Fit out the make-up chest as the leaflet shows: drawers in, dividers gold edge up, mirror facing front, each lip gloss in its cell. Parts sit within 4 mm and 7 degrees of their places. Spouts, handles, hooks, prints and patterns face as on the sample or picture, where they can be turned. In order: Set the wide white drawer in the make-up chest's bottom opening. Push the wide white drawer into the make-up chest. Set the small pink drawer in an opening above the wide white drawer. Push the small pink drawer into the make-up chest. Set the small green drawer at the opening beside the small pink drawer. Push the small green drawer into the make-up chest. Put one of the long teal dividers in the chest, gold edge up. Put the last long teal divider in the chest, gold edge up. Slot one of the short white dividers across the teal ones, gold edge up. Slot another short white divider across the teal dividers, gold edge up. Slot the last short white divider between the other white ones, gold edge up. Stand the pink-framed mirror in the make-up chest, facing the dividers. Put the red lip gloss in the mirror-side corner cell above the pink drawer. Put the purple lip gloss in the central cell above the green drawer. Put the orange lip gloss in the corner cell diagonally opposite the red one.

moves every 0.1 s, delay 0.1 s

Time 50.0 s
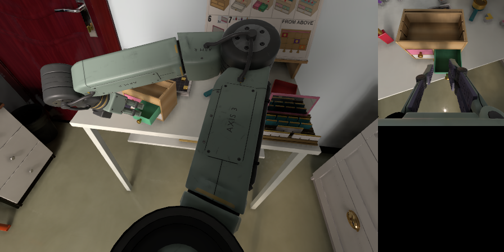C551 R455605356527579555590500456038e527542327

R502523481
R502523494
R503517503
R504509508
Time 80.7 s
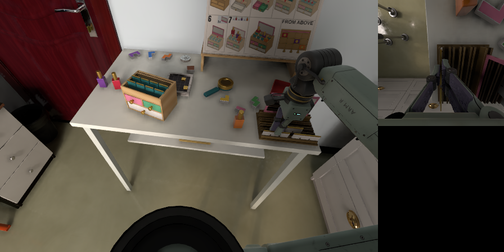C551 R577619346500600500515500599002e588564257

R500480500
R497472501500499500500
R493469502500498500500
R481466507500494500500
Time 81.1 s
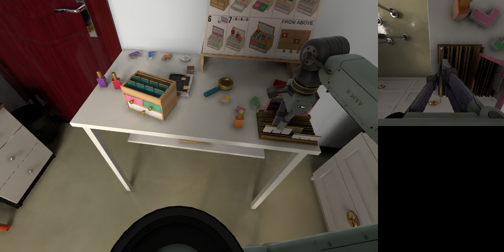C551 R576611347500600500514500599002e587560257

R470465511500491500500
R459467515500488500500
R456473516499487500500
R452481517499486501500
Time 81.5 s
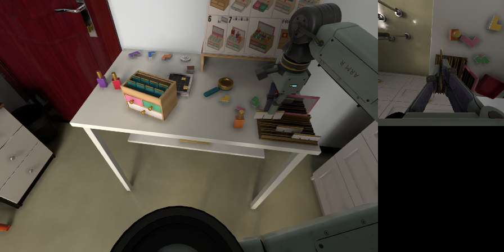C551 R563597352501600501500499600002e585553264

R451488518500485501500
R449491519500485501500
R449491519500485500500
R450492518500485500500
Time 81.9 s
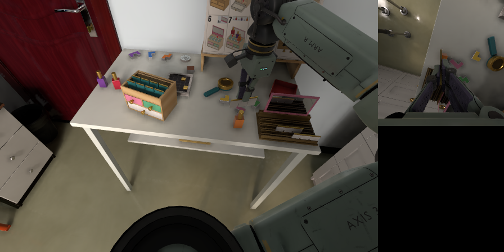C551 R542592359500600500479500598002e580549277

R449492518501485500500
R448492519501485500500
R448492519501484500500
R449492519500485501500
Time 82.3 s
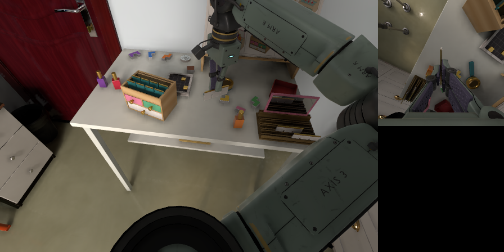C551 R521588367501600500458500591002e572546292

R450492518500485501500
R449492519500485500500
R449493519501485500500
R447494519501484500500
